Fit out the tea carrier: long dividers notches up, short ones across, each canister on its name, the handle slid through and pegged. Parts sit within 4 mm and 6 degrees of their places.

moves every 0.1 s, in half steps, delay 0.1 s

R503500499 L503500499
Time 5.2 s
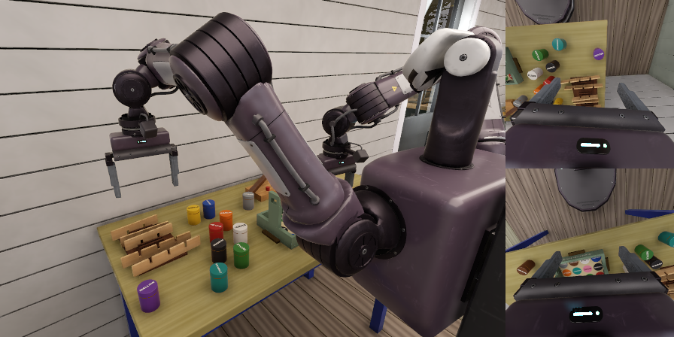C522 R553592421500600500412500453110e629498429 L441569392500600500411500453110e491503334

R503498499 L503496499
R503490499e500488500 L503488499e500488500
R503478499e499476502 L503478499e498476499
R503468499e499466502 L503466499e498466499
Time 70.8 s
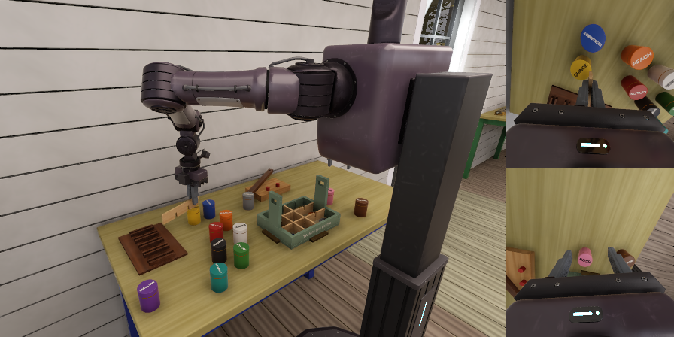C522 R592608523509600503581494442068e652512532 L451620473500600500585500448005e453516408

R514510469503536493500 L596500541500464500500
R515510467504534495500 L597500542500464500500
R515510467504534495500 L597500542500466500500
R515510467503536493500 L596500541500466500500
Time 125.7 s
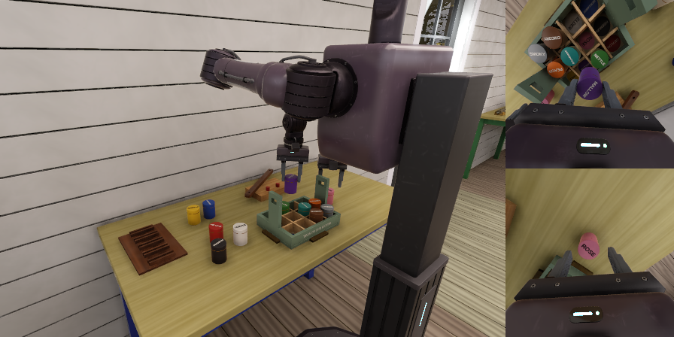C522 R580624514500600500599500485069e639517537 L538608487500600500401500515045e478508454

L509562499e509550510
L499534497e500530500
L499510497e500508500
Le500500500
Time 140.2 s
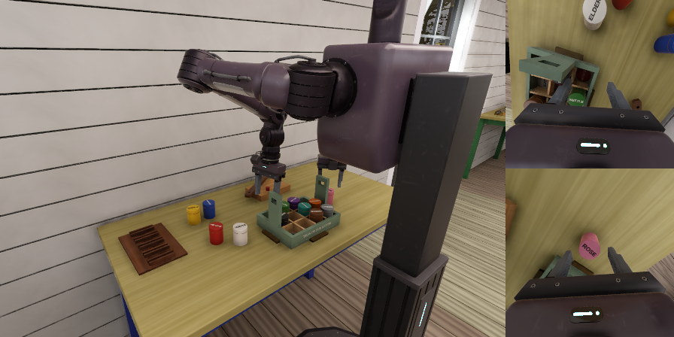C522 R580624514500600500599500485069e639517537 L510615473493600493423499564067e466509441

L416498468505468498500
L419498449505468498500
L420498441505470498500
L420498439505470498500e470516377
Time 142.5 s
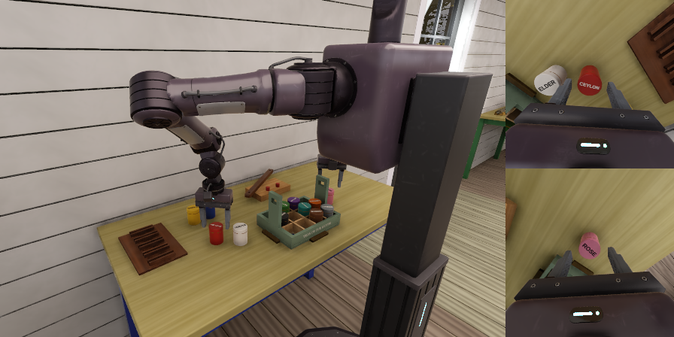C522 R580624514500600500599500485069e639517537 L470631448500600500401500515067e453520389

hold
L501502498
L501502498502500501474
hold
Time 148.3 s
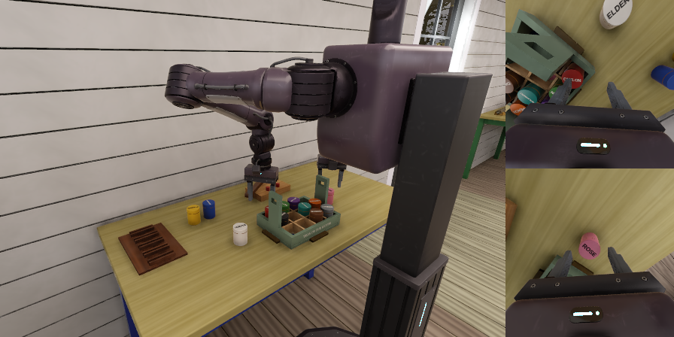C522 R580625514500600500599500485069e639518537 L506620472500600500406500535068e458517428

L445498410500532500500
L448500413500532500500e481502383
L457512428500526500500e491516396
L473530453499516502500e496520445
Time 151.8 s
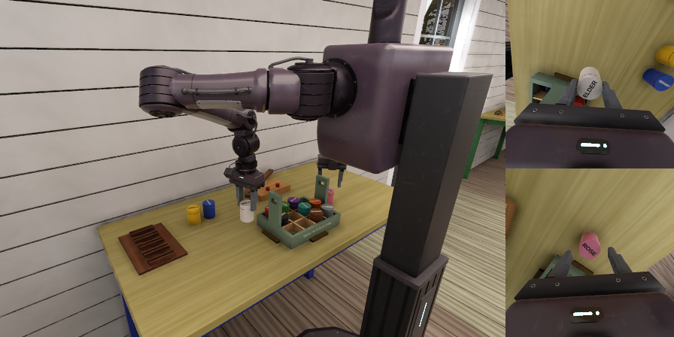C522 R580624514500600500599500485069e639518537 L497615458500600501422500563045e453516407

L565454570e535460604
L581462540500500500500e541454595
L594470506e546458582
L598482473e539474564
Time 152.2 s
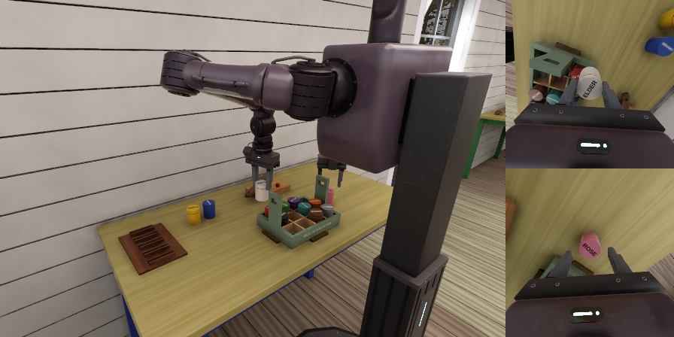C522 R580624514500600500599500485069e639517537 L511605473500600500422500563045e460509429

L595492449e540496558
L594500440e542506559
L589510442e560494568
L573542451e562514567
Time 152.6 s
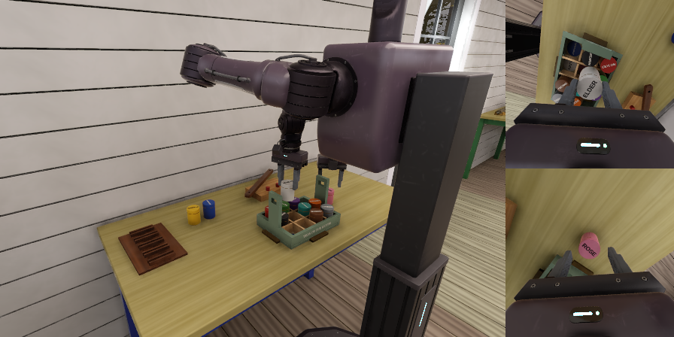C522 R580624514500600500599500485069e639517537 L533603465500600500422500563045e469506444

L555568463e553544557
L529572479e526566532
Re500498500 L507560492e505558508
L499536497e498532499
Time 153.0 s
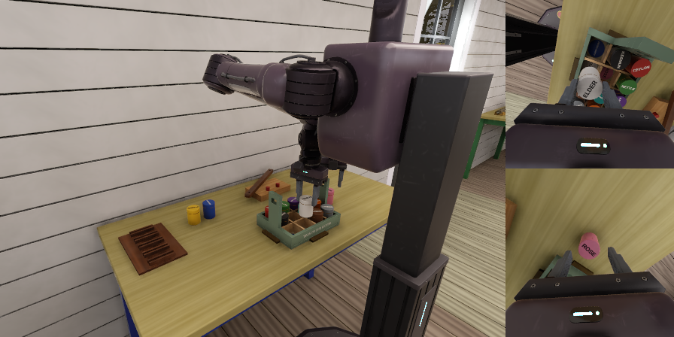C522 R580624514500600500599500485069e639517537 L545615457500600500422500563045e479513456

L499510497500500500500e498508499
hold
hold
hold
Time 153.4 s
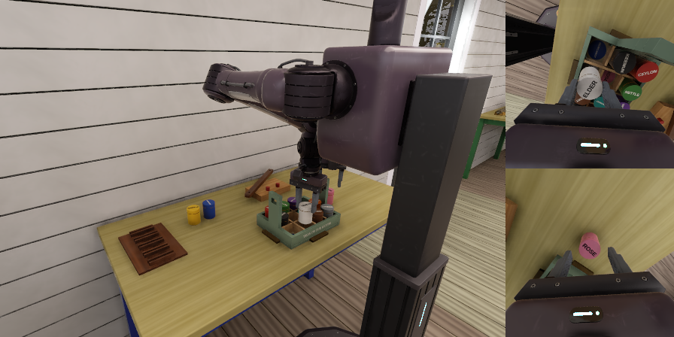C522 R580624514500600500599500485069e639517537 L545619457500600500422500563045e479517456

hold
hold
L501508498
L501514498
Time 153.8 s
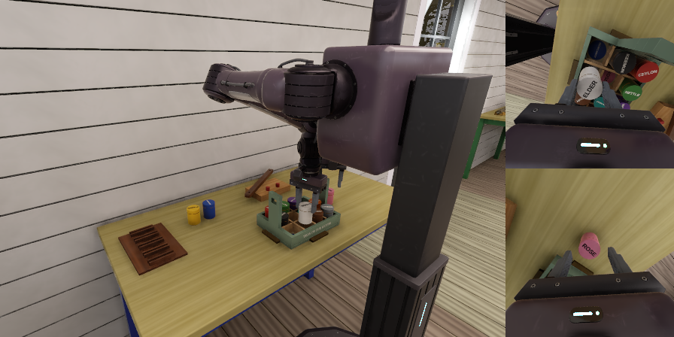C522 R580624514500600500599500485069e639518537 L545619457500600500422500563045e479518456

L501518498
L501520498
L501526498
L501532498
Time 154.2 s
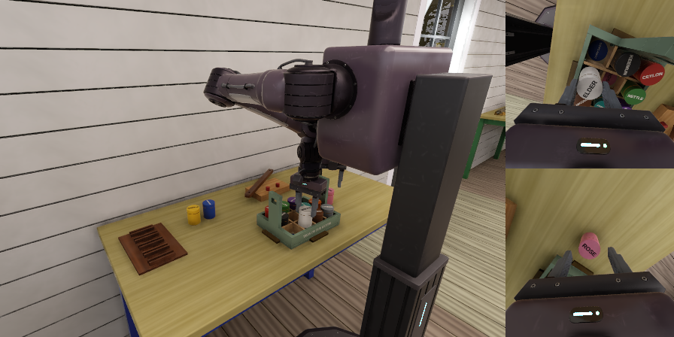C522 R580624514500600500599500485069e639518537 L545624457500600500422500563045e480520456

L501532498
L501528498
L501518498
hold
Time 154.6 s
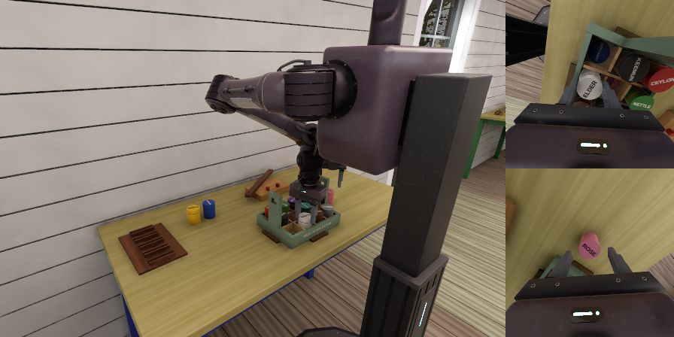C522 R580624514500600500599500485069e639518537 L545630457500600500422500563045e480525456

hold
R500516496 L499502497500500500510
R500532496 L499502497500500500508
R500540496
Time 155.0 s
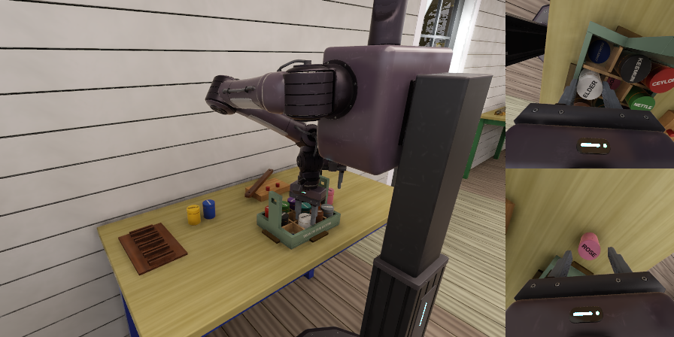C522 R580627514500600500599500485069e639518537 L545630457500600500422500563045e481525456

R500538496
R501522498 L501500498
hold
R501500498
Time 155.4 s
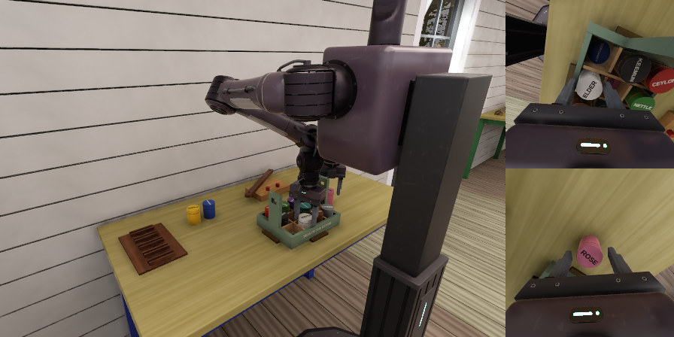C522 R580633514500600500599500485069e636522537 L545630457500600500422500563053e480526456

R501500498500500500473
hold
hold
hold
hold
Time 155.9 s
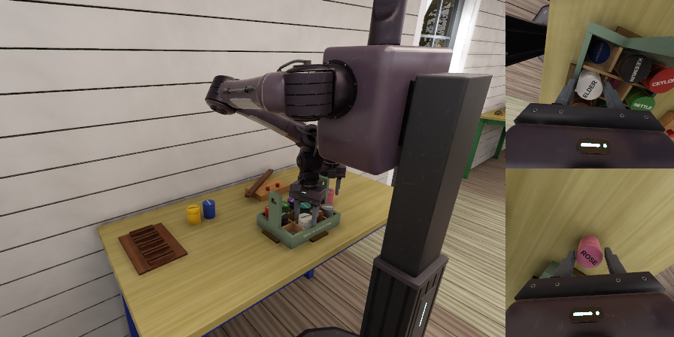C522 R580633514500600500599500485049e636522537 L545630457500600500422500563053e481525456

hold
R499496497 L501496498
R493478495500500500494 L498472499
R483458494 L490448505
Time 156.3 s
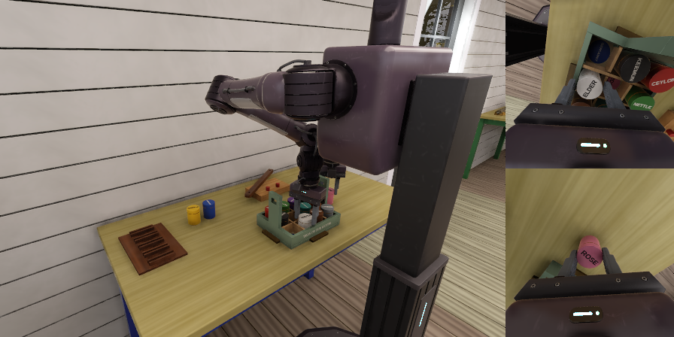C522 R580632513500600500599500485046e636522537 L545629457500600500422500563053e481525456

R463450490 L464456521502512501500e469448480
R446454485 L436474539500526500515
R432458482 L419488550500532500500
R425460482 L413496552500534500500
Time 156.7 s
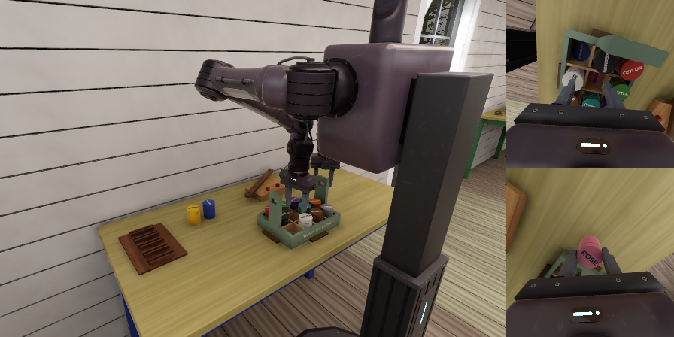C522 R571622511500600500599500485046e631518539 L535621463500600500431500572053e474515451

R425462478 L411498554500534500500e467468457
R427464472 L412498552500534500500e474468462
R430466465 L411498547502534501500e476478463
R436470454 L407498541502534501500e472498457
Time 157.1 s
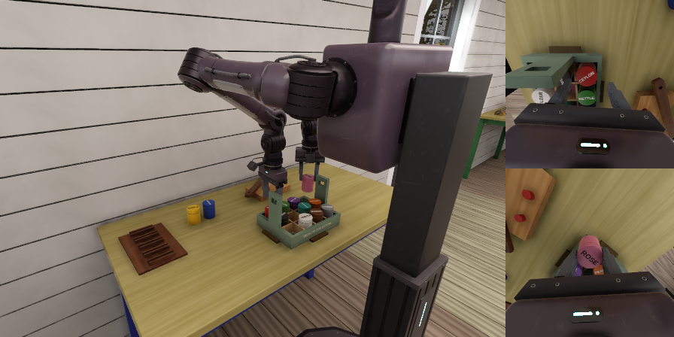C522 R554614506500600500599500485046e614515539 L515620475500600500452500588068e467508441

R446478439 L404498534500534500500e469516452
R460486427e422484481 L402500527500534500500e474514456
R469492419e418478473 L400498521500534500500
R474496417e423492471 L400498520501534503500
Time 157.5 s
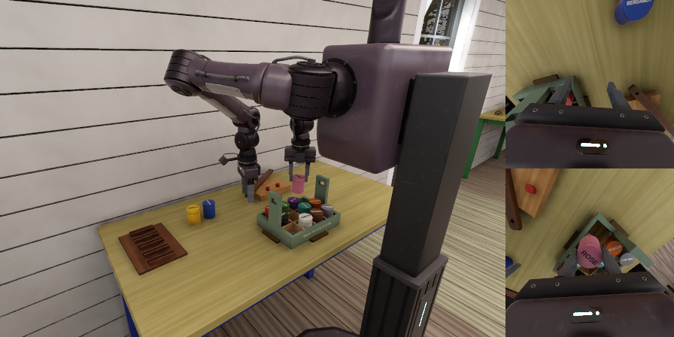C522 R543609492500600500599500485046e597513536 L493620482501600500476500597068e461509431

R478504417e432508472 L400498520501534503500e491498479
R483512423 L400498520500534500500e489508479
R483522432 L403500518500534500500e494510489
R486532443 L409504519500532500500e497516497
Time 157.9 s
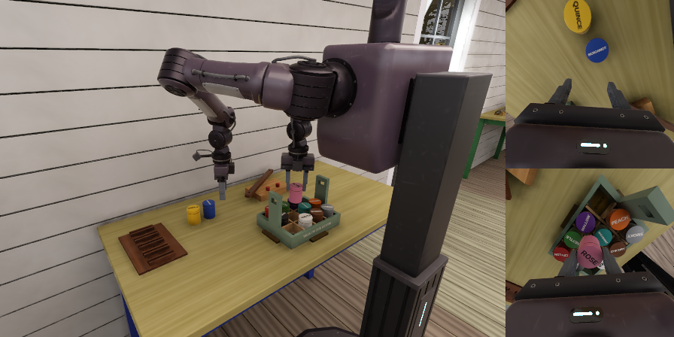C522 R538611474500600500599500485046e580513529 L470620486501600500501500600068e458509426

R495540464 L437520512499522502500e499522504
R499540485 L470534506501510503500
R501524496 L492524503502504501500
R503510499
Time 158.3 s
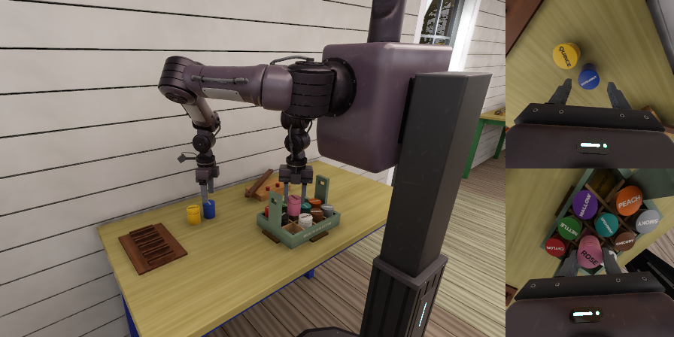C522 R537619468501600500599499485046e573519524 L458624489500600500515500599068e458513427

hold
hold
hold
hold
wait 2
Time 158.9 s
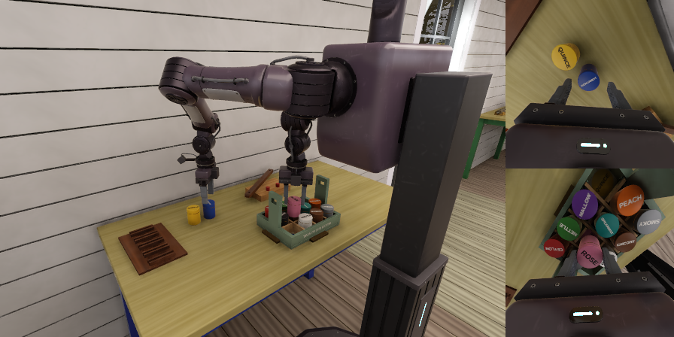C522 R537619468500600500599500485046e573520524 L458625489500600500515500599068e458514427

hold
R504500500 L503500499
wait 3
R500506500
R501514503
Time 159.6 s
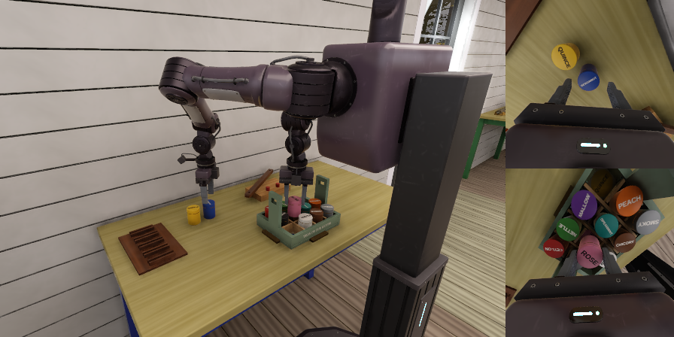C522 R537619468500600500599500485046e573520524 L458625489500600500515500599068e458514427

R502518501
R503520499
R503526499
R503530499501500503500
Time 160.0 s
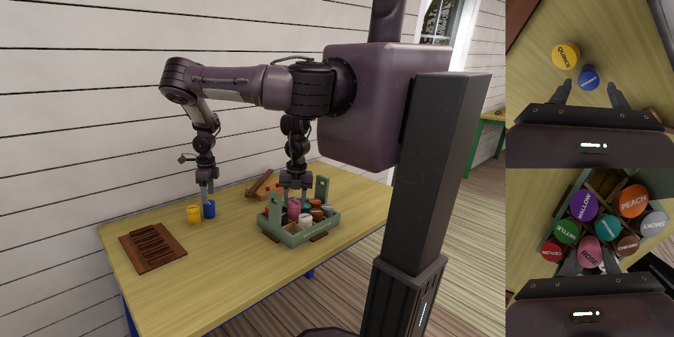C522 R537624468500600500599500485046e573522523 L458625489500600500515500599068e458514427

R503532499
R501530498
R500518500
R503506499
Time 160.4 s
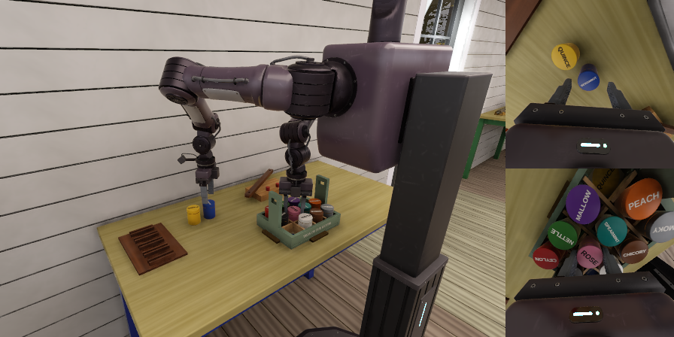C522 R537630468500600500599500485046e572526523 L458625489500600500515500599068e458514427

hold
hold
R500500500500500500510 L503514497
R500500500500500500508 L504530495499500502500
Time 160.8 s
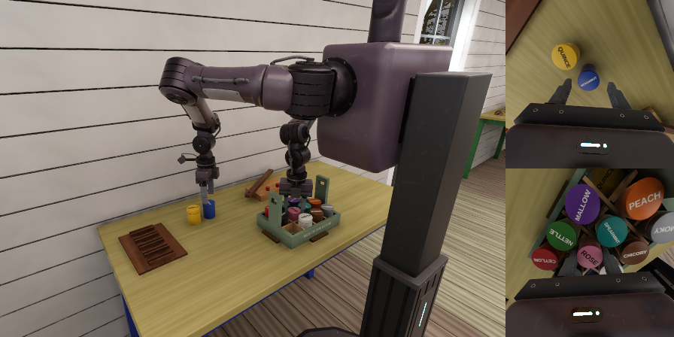C522 R537630468499600500599501485046e572527523 L458625489500600500515499599068e458514427

L502538494
R503500499 L503536499
L503522499
hold
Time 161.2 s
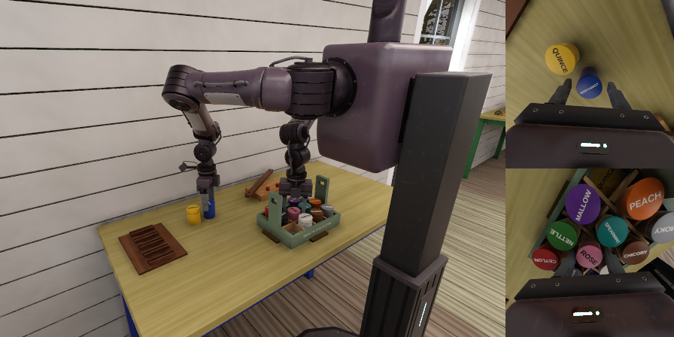C522 R537630468499600500599501485054e572527523 L459633488500600500515500599068e459518429

L501500498
L503500499500500500473
hold
hold
hold
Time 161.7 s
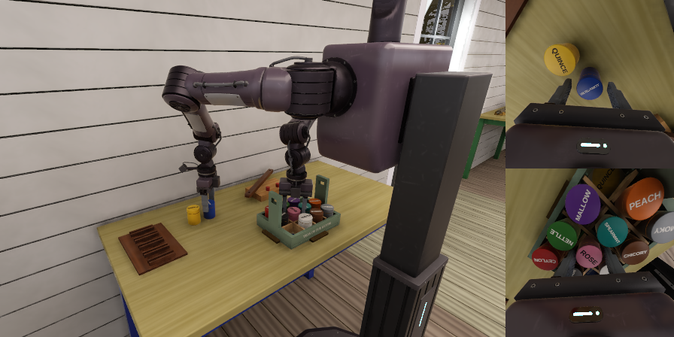C522 R537630468499600500599501485054e572526523 L459633488500600500515500599063e459518429

hold
hold
R502496501 L503496499
R501470503 L509478499500500500494
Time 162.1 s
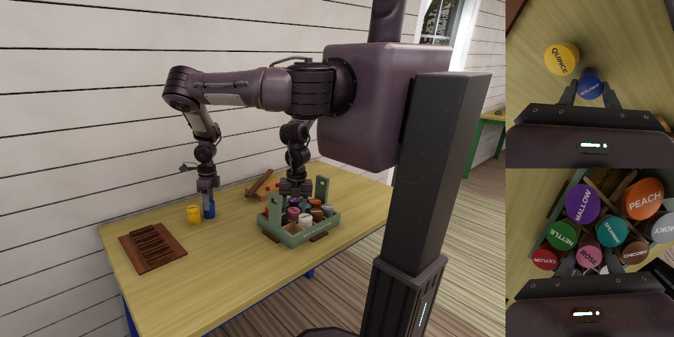C522 R537630468499600500599501485054e572527523 L459633488500600500515500599045e459518429

R500448511500502500482 L520458499
R499458542500514500500 L541458499
R496478578500526500500 L563466497
R494494600500532500500e554482533 L576472497e502482505
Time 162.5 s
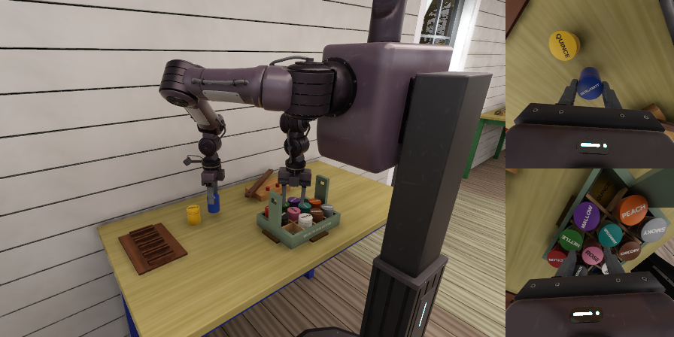C522 R536622475499600500597501477045e576522526 L465625488500600500515500599045e458515427

R492502604500532500500e551484528 L581476495e508486514
R493506602500532500500 L584478494e506490513
R492504604500532500500 L584478494e511494521
R492504604500534500500 L583478496
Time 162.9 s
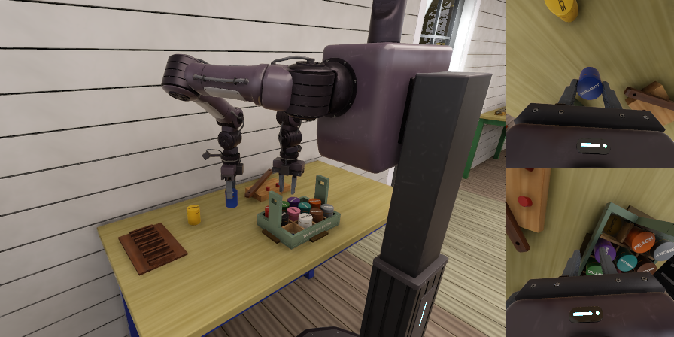C522 R534622498500600500589500454036e587518533 L483620487500600500515500599045e459512429

R492506604500534500500 L585478496
R492506604500532500500 L586478494
R490504603500532500500 L584478494
R491506602502534501500 L583478491
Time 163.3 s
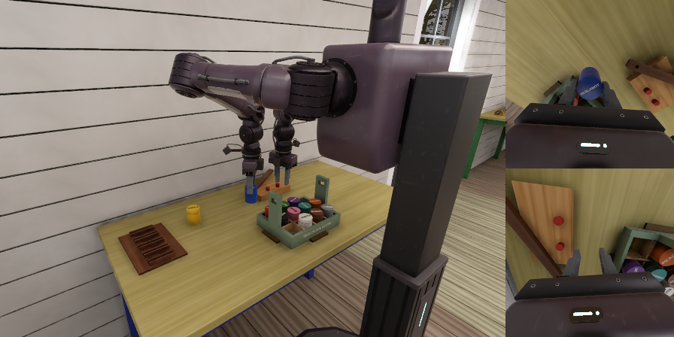C522 R531623522500600499574500433036e594519535 L501615487500600500515500599045e462511434

R491510595502532501500e496508499 L582480487
R495524564500522500500e487512495 L578482474e519494529
R499536532 L568484458e512496518
R501526509502502501500 L556488442e507498509
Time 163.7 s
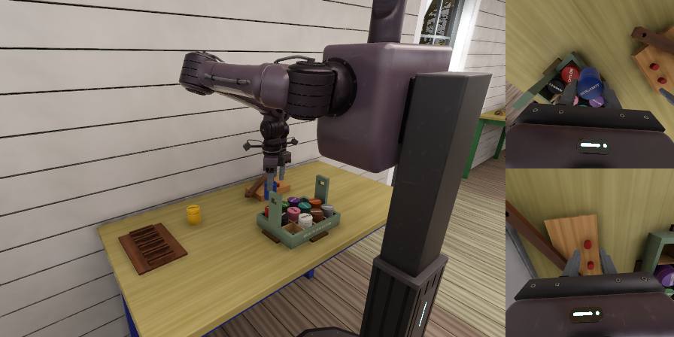C522 R529627539500600499560499420036e594521535 L519611483500600500515500599045e466510442

R500508500 L546492430
L536494424
L529496419
L525502419
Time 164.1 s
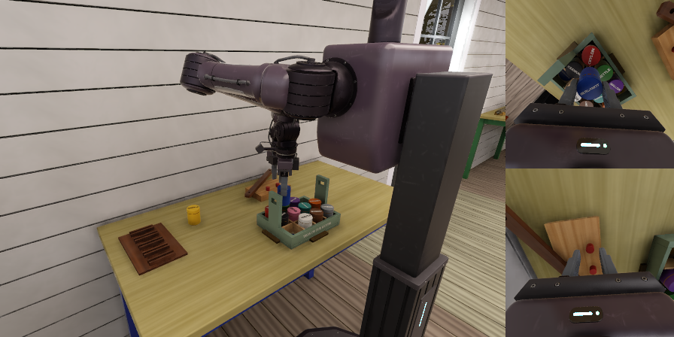C522 R529629540500600500559500420036e593523535 L528609468500600500515500599045e467510442

L521512422e500514500
L518524430e502518505
L515534444
L511542466
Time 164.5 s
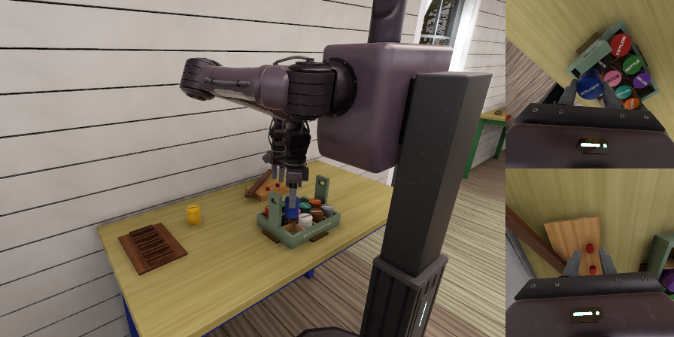C522 R529629540500600500559500419036e593523535 L533612452500600500515500599045e467514442

L506542483
L502524494
L501508498
hold
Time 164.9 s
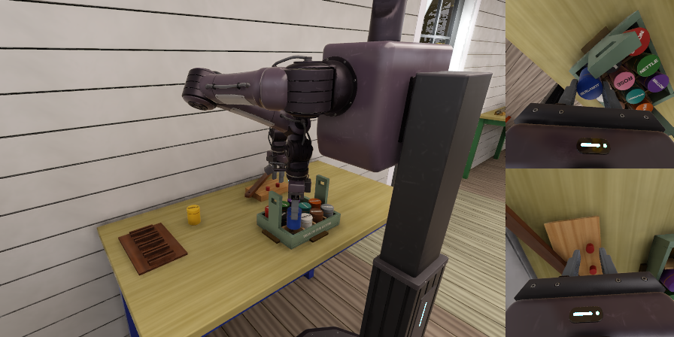C522 R529630540500600500559500420036e593523535 L534619449500600500515500599045e467520443

hold
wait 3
L501506498
L501514498
L501518498
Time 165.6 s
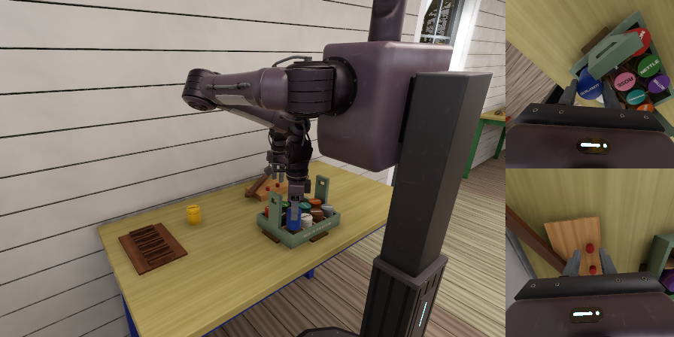C522 R529629540500600500559500420036e593523535 L534620449500600500515500599045e467520443

L501520498
L501526498
L501530498
L501532498
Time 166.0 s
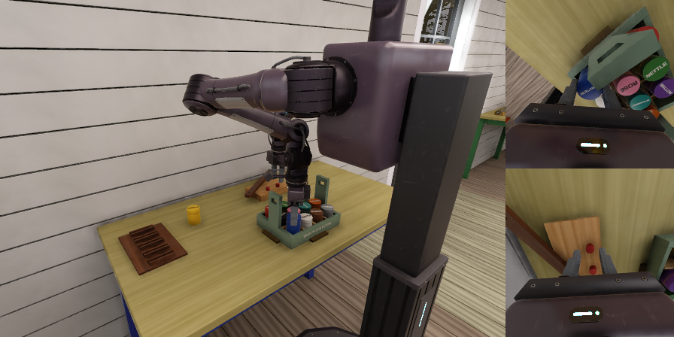C522 R529629540500600500559500420036e593523535 L534626449500600500515500599045e468524443

L503530499
L503518499
hold
hold
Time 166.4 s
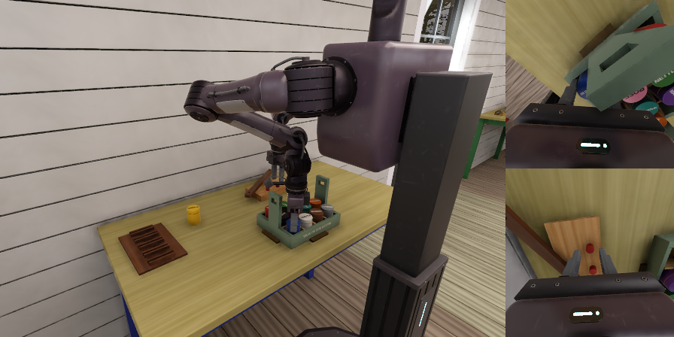C522 R529629540500600500559500420036e593523535 L534630449500600500515500599045e468528443

L501500498503500499510
L501500498502500501508
L501500498500500500500
hold
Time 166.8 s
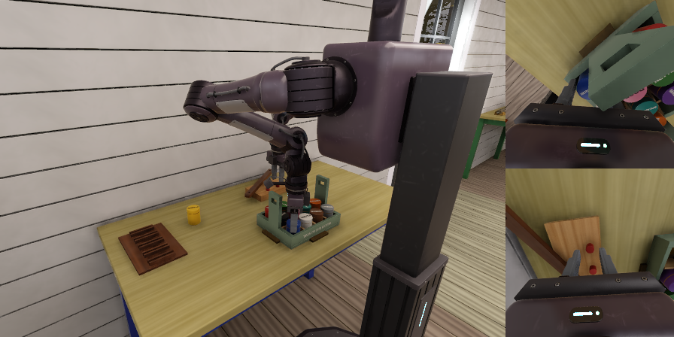C522 R529629540500600500559500420036e593523535 L534630449500600501515499599055e468528442

L500496500
L501470498e496474505
L501442498
L501418498
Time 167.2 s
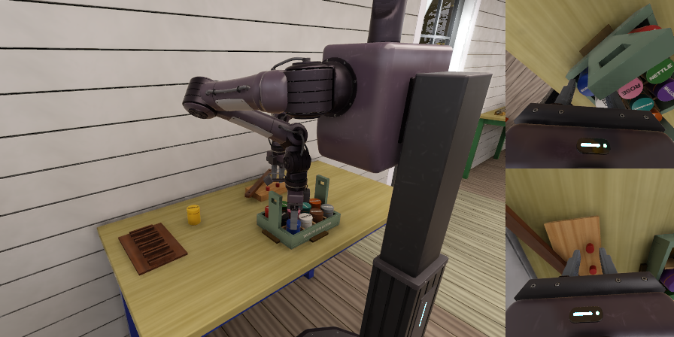C522 R529630540500600500559500420036e593523535 L534626449501600501515499599053e468525442

L500404500
L497406503
R501500498 L495414507
L481430527
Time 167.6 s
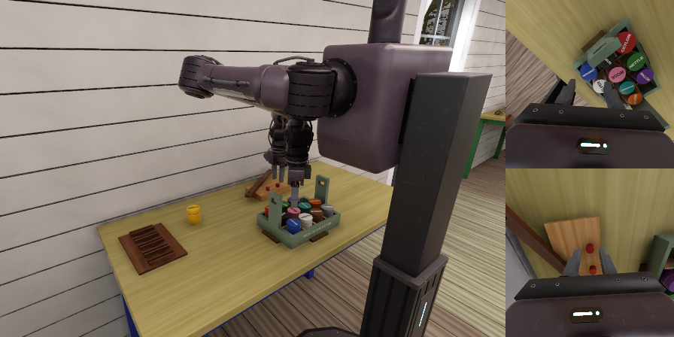C522 R529629540500600500559500420036e593523535 L533605450500600501515499599053e466512441

L460448553499500497500e479446449
L445470571498500495500e477458444
L439492580500500496515e485486462
L435504580500500496500e489500474
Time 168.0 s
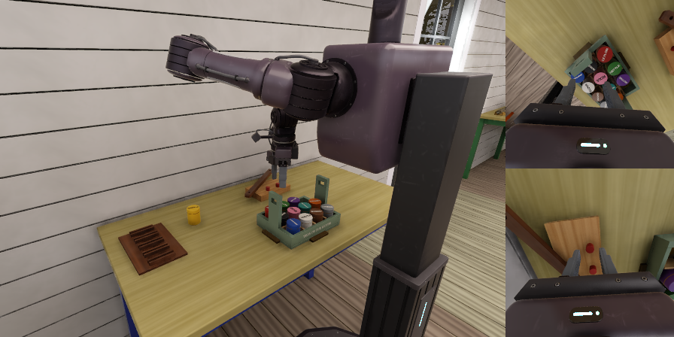C522 R529629540500600500559500420036e593523535 L523596462503600500515500599053e462501431

L432508572
L422512558500500496500
L413518544
L406522526501500496500
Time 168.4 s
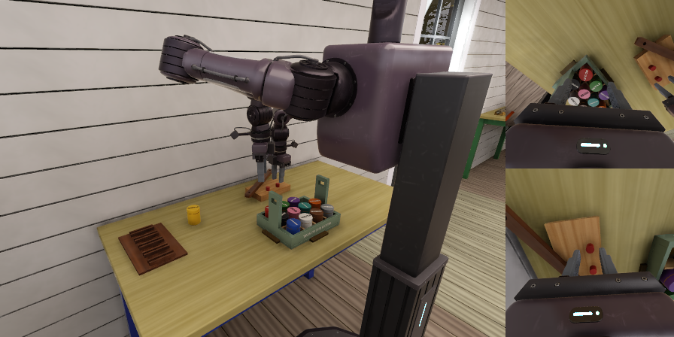C522 R529629540500600500559500420036e593523535 L507598477506600499515500599068e459502426

L404524510501500496500
L401526501499500497500
L400528498499500497500e490508470
L401528501501500496500e495502479
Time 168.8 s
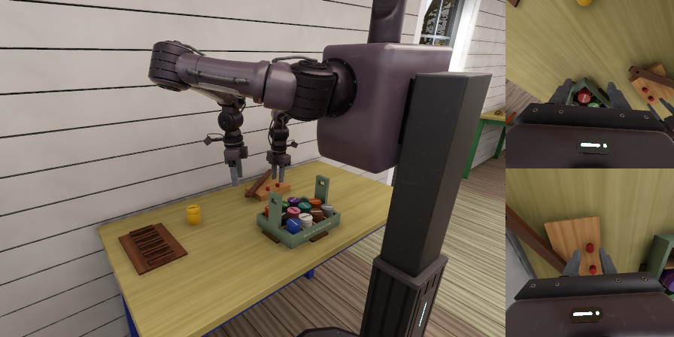C522 R529629540500600500559500420036e593523535 L485603479509600498515500599068e456505417

L402528499e497506486
L402526499501500498500
L402526499499500497500
L410536500499500497500
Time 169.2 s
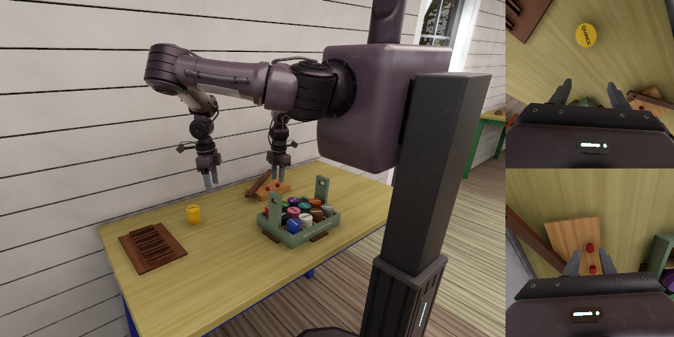C522 R529629540500600500559500420036e593523535 L462610479512599498515500599068e455507413

L420550501499500497500
L442558499501500498500e502542522
L473558498e501542515
L493540497e500528511
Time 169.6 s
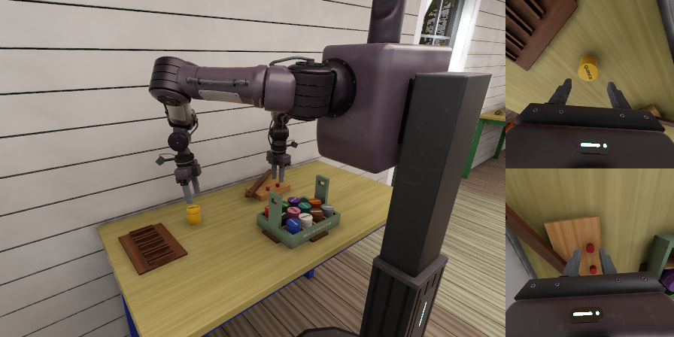C522 R529629540500600500559500420036e593523535 L447621479515599498515500599068e455513417

L501516498
hold
hold
hold
hold
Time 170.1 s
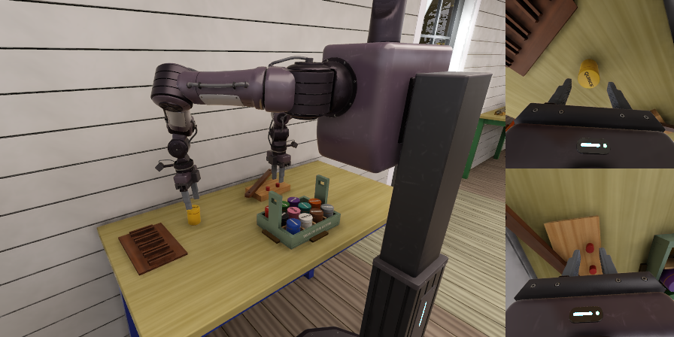C522 R529629540500600500559500420036e593523535 L446625478514599498515500599068e455517418

hold
L501514498
L500530496
L502538494
L503536497
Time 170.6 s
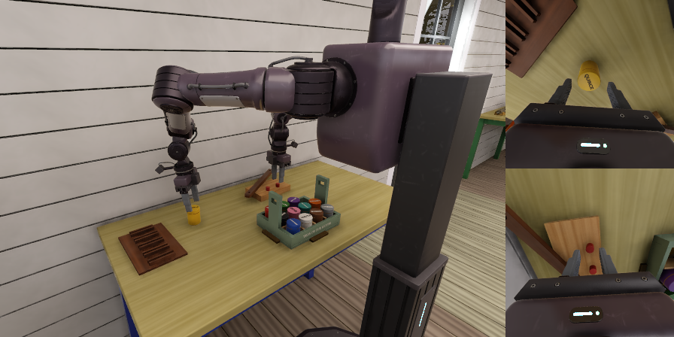C522 R529629540500600500559500420036e593523535 L446628478514599498515500599068e456518419

L503522499499500502500
hold
hold
L501498498500500500473
